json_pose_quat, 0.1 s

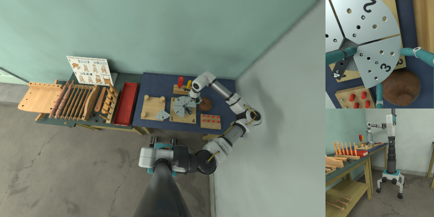R 505 -206 948, 0 -3 -100, 72 -70 2, 98, tips 0 -59 199, 46 27 200, -47 27 200. Base. Camera 66 -3 1849, 36 4 -93, 11 -99 -1
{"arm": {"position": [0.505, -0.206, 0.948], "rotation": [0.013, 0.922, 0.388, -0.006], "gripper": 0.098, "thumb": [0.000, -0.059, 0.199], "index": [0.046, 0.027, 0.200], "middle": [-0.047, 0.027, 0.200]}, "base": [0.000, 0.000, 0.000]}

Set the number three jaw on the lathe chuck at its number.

{"arm": {"position": [0.504, -0.205, 0.948], "rotation": [0.014, 0.921, 0.388, -0.006], "gripper": 0.101, "thumb": [0.000, -0.062, 0.199], "index": [0.048, 0.027, 0.200], "middle": [-0.048, 0.027, 0.200]}}
